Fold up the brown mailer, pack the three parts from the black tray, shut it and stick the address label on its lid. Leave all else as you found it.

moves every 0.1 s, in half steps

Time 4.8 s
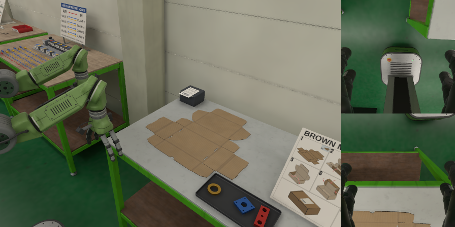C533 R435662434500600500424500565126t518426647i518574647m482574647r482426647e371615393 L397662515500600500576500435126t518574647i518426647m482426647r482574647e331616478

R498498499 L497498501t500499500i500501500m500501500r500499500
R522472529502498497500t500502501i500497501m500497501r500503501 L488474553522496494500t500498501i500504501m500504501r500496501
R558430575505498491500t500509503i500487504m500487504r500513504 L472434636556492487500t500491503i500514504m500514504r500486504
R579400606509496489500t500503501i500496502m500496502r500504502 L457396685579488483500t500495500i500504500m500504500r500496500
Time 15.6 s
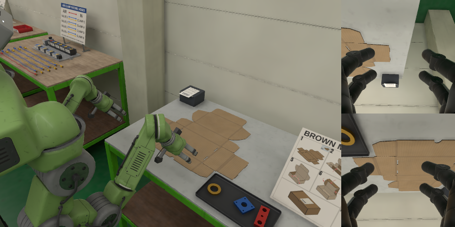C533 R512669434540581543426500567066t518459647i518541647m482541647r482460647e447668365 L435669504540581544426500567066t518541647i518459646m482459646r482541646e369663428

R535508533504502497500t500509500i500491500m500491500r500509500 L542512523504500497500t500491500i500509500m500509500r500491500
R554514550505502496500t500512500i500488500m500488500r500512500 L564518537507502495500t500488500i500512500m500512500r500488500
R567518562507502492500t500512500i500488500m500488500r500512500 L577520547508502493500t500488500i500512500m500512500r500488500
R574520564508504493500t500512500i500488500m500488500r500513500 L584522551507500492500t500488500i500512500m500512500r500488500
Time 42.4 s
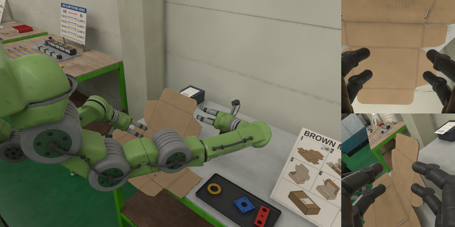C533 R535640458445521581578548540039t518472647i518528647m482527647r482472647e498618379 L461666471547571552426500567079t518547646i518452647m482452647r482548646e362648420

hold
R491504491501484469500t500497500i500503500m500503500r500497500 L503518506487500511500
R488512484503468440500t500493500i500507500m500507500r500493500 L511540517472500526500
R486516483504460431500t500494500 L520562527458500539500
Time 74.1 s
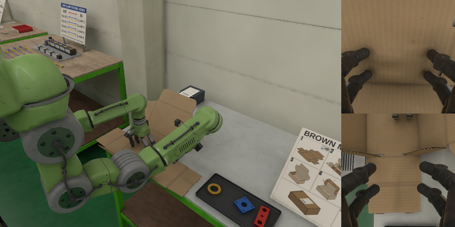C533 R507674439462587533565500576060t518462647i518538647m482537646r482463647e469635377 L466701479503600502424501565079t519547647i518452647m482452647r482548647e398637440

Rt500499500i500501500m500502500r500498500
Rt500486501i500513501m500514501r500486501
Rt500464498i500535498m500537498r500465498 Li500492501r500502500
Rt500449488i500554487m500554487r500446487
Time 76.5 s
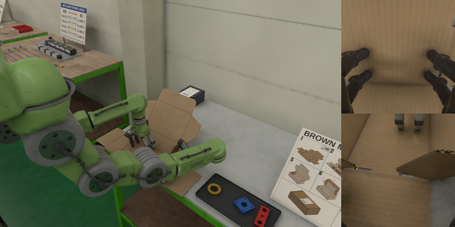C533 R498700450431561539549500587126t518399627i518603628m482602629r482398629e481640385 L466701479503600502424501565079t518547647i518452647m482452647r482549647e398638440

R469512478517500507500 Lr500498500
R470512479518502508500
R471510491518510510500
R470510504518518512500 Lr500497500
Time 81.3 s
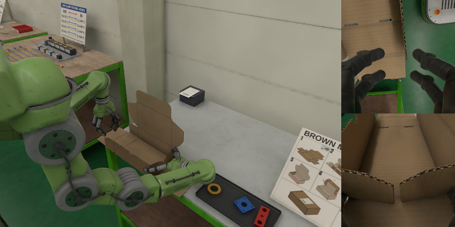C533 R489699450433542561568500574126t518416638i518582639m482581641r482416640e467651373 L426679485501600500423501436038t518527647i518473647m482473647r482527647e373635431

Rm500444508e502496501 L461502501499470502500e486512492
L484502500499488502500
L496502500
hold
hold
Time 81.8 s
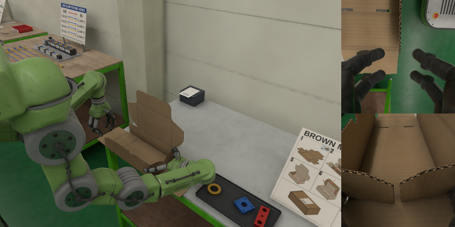C533 R489699450433542561568500574126t518416638i518582639m482581641r482416640e467650373 L421679485501600500433500426038t518527647i518473647m482473647r482527647e371636430

L500510500
L502526501
L501546503
L503562504
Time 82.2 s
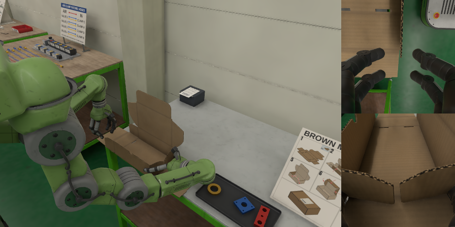C533 R489699450433542561568500574126t518416638i518582639m482581641r482416640e467650373 L422683486500600500433500426038t518527647i518473647m482473647r482527647e371639430

L509562509
L516554516
L532534525
L547512530
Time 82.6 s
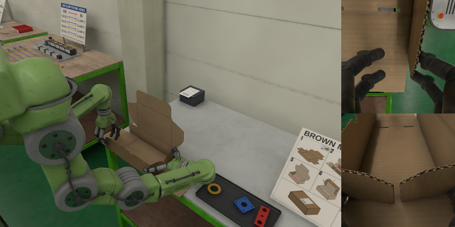C533 R489699450433542561568500574126t518416638i518582639m482581641r482416640e467650373 L426696489500600500433500426039t518528647i518473647m482473647r482527647e374644433

Rm500444507 L557498525
L559494512499500497500t500499499
L557492497498500495500t500498499
L552492485495500493500
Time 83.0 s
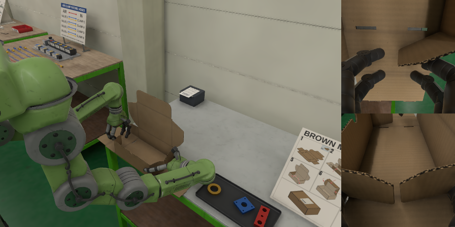C533 R489699450433542562568500573126t519416638i518582639m482581641r482416640e467650373 L438696493501600499433500426040t518529647i518473647m482473647r482527647e383641440

L534496484
Rt500512505 L513496493498500495500t501497499
L490486510494498490500
L467470530487498482500
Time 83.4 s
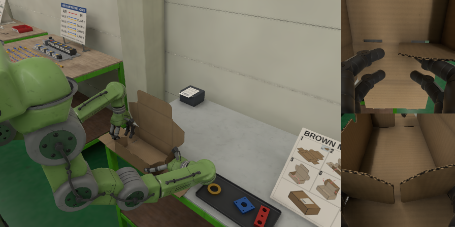C533 R489699450434542562568500573126t518416638i518582639m482581641r482416640e467650373 L442694492506600495433500426038t518527646i518473647m482473647r482527647e384640441

L460456544481500472500
Re503498504 L465448551478502461500t500501501e477488538
L482454558480502462500
L500472562485502469500
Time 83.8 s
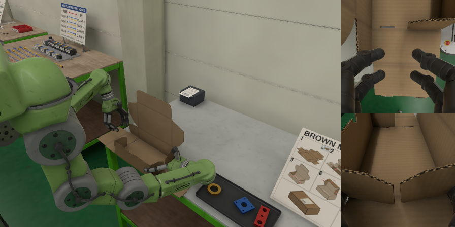C533 R489699450433542562568500573126t519416638i518582639m482581641r482416640e467650373 L436684502530593481433506426038t519527647i518473647m482473647r482527647e379637449

L525500559492500482500
L540530552498500495500
L536550529506498506500
L520558504510498510500
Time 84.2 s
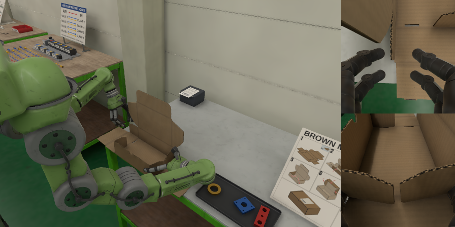C533 R489699450433542561568500573126t519416638i518582639m482581641r482416640e467650373 L443689513536591477433508426038t519527647i518473647m482473647r482527647e384636459

L500550479511498513500
L484536462508498514500
L478518449507498516500
L479504443506500519500
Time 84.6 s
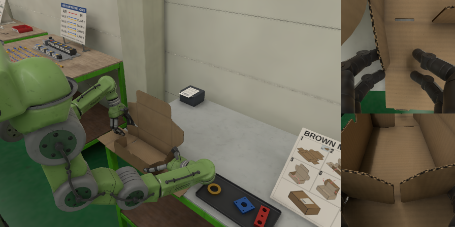C533 R489699450433542561568500574126t519416638i518582639m482581641r482416640e467650373 L441697507527595484433506426039t519527647i518472647m482473647r482527647e383641452

L488496439505500521500
L501494441506500519500
L513494448507500516500
L522494453507500513500
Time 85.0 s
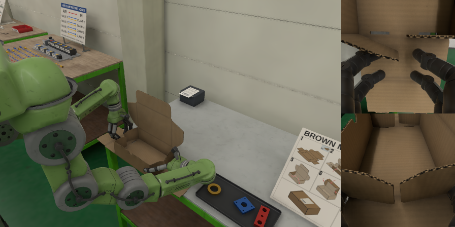C533 R489699450433542561567500574126t519416638i518582639m482581641r482416640e468650373 L440696495514598489433501426040t519527647i518471647m482473647r482527647e382641443

L517494468505500507500i500503499
hold
L494490503i500505499
L477476517498502499500
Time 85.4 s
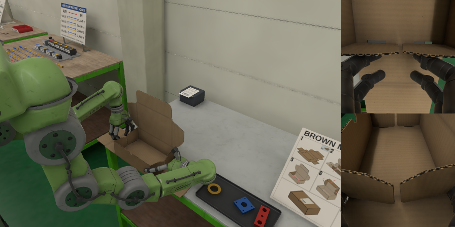C533 R489699449433542561567500574126t518416638i518582639m482581641r482416640e468650373 L442695491510599492434501425041t519527647i518470647m482473647r482527647e382641441

L470454525496502495500e496486516
L474434522491502491500i500500501e496476520
L482434515490500490500i500499500
L488448509491500491500
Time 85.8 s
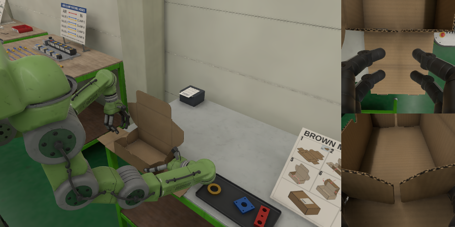C533 R489699450433542561567500574126t518416638i518582639m482581641r482416640e468649373 L437684495515598488433501426037t519527647i518474647m482473647r482527647e381636444

L494468503494500494500i500499500
hold
hold
hold
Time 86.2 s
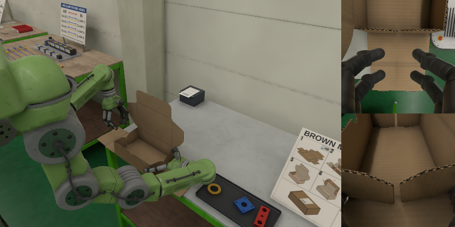C533 R489699450433542561568500574126t519416638i518582639m482581641r482416640e468649373 L437679496518597484433500426038t519527647i518473647m482473647r482527647e381634445

hold
L492498493508514502500t500496500i500504500m500504500r500496500
L486498488519530503500t500496499i500505499m500505499r500495499
L478498481527544506500t500487496i500518495m500518495r500482495
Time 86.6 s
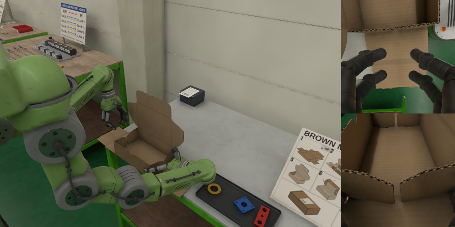C533 R489699450433542561568500574126t519416638i518582639m482581641r482416640e468649373 L435679495515598491423506437031t519523646i518477646m482476646r482524646e380635443

L474498477533552507500t500499500i500501500m500501500r500499500
L473496474535558508500t500492498i500510497m500510497r500490497
L472496476535558508500t500505502i500493502m500494502r500506502
Re500498500 L472498476535558508500e465548451
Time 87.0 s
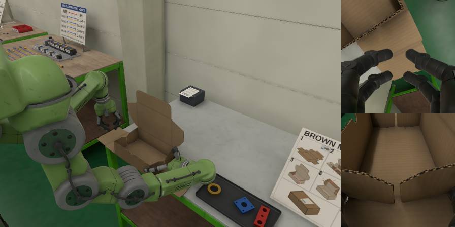C533 R489699450433542561568500574126t519416638i518582639m482581641r482416640e468649373 L429678490510599512403513478021t519519646i518483645m482483645r482517645e373642432

L472500476536558506500
L472500476537560507500i500497501
L471500477536560509500r500502501
L472504480535558508500
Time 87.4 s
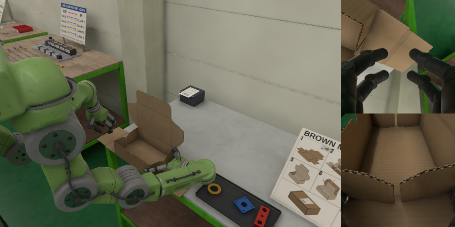C533 R489699450433542561568500574126t519416638i518582639m482581641r482416640e468649373 L423678486515594531402509519029t519523647i518478646m482478646r482522646e363652420

L468510483536552506500
L454532484536526501500
L439552482537496495500
L432566487538480489500
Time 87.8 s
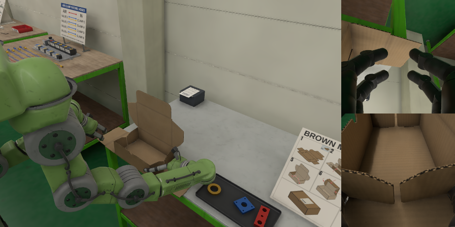C533 R489699450433542561568500574126t519416638i518582639m482581641r482416640e468649373 L412686483521581554407499537029t519523647i518478646m482478646r482523647e344656405

L433570493536476488500
L446562495529480489500
L461546497524484490500
L477528496
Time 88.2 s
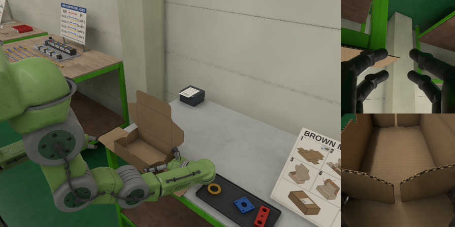C533 R489699450433542561568500574126t519416638i518582639m482581641r482416640e468649373 L402696483518568571403499525029t519523647i518478646m482478646r482523647e327652397

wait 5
L500500500
hold
L500500500
hold
hold
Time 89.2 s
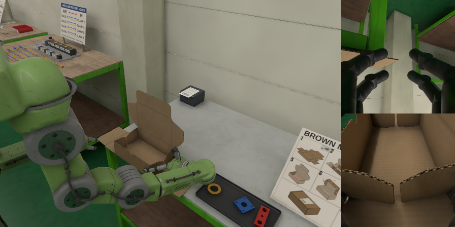C533 R489699450433542561568500574126t519416638i518582639m482581641r482416640e468649373 L402698483518567572403500524029t519523647i518478646m482478646r482523647e326651397

Re502490501 L497524505505500498500e501490498
L495552513508498498500e507496499
L495578522514498496500e517510502
Re498502499 L498590529516498495500e525526505
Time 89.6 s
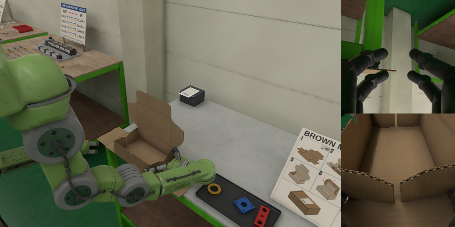C533 R489699450433542561568500574126t519416638i518582639m482581641r482416640e468647374 L401708486518562576403500523029t519523647i518478646m482478646r482523647e328652397

L514564537
L530522541
L529476534500502500500
L516442520
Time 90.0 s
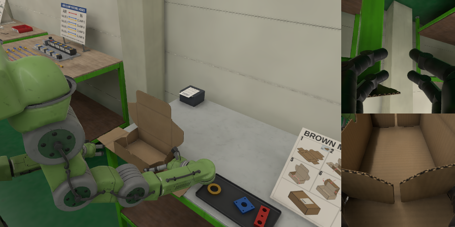C533 R489699450433542561568500573126t519416638i518582639m482581641r482416640e468647373 L406714494519559579403500523029t519523647i518478646m482478646r482523647e336657399

L510422508500504500500m500499501
L510412499500508500500
L518410492498512499500
L528414486497514501500
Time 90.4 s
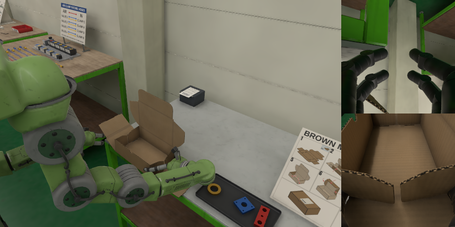C533 R489699450434541563569500572126t519417639i518582639m482582641r482417640e468648373 L409696494523559577404500529029t519523647i518478646m482478647r482523647e335654397

L539420478495520502500
L548430474493528501500m500498500
L557440475495532497500
L562452475492532493500
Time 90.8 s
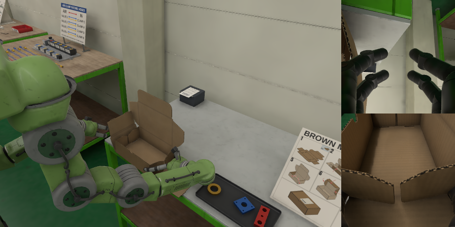C533 R489699450434542562569500573126t519417639i518582639m482582641r482417640e468648373 L419682489537562569411501546029t519523647i518478646m482478647r482523647e335652399

L565464481491532488500m500498500
L568474489493530484500m500498500
L565482502494524483500
L561490509494516483500i500496501m500501500
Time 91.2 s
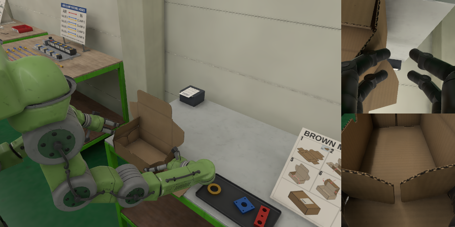C533 R489699450434542562568500573126t519417639i518582639m482582641r482417640e468647373 L434675486556561556424512564025t519523647i518481646m482476647r482523647e342654402

L545502504494508485500i500495501m500501500
Rt500509504i500485506m500458509r500544510 L530510499499502490500i500493502
Rt500503501i500495502m500486505r500514506 L522514494501500494500i500492502
R497502501t500499500i500501500m500501500r500499500 L517516494501498494500i500491502
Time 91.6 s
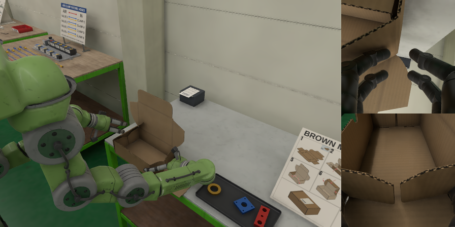C533 R489699450434542562568500573126t519416638i518583639m482582640r482416640e468647373 L442676487563557552428519566026t519523647i518481646m482477647r482523647e345656405

Rt500498499i500501500m500501499r500499499 L511510497
Rt500498498i500502500m500501499r500499498 Li500491502
R500500500t500498498i500502500m500501499r500498498
Rt500497498i500502500m500502498 Li500491502
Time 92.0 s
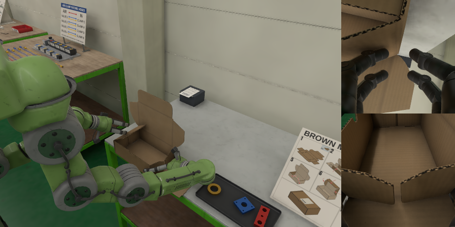C533 R489699450433542561568500573126t519414637i518587637m482585639r482414638e468647374 L444677487564556553428521566029t519523647i518478646m482477647r482523647e345656406

Rt500499499r500498498
Rm500501499r500499499
hold
Ri500498501
hold
Ri500497501 Li500496501
Ri500497501
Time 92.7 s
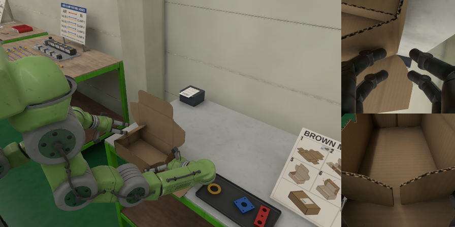C533 R489699450433542561568500573126t519413635i518588636m482586637r482412636e469647374 L444677487564556553428521566031t519523647i518476647m482477647r482523647e345656406

Ri500497502r500500501 L491500500500502504500
Rt500498499i500501501m500503499r500497499 L485494503499502506500i500497501
Rt500493496i500508497m500509496r500492497 L481490506499502506500
Rt500490494i500511494m500510495r500492496 L481488506501502507500i500499500
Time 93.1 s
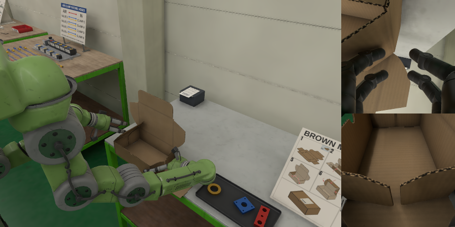C533 R489699450433542561568500573126t519408633i518593635m482592635r482406634e469647374 L441675488563558552428518567033t519523647i518474648m482477647r482523647e346656405

Rt500490494i500511493 L486490504i500501500
Rt500493495i500509493m500504497r500497498 L495496502
Rt500496497i500506495 Li500501500
Ri500502498m500499501r500500499 Li500501500
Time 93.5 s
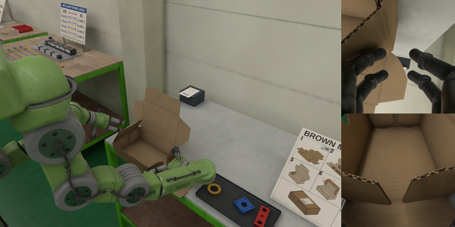C533 R489699450433542561568500574126t519400627i518603628m482596632r482402632e469647374 L440675488562559552428517567031t519523647i518475647m482477647r482523647e346656405

Rt500504503i500494505m500493504r500506504 Li500501500
Rt500505504i500492506m500493505r500507505 Li500502499
Rt500506504m500493504
Rt500506504i500492505m500494503r500506503
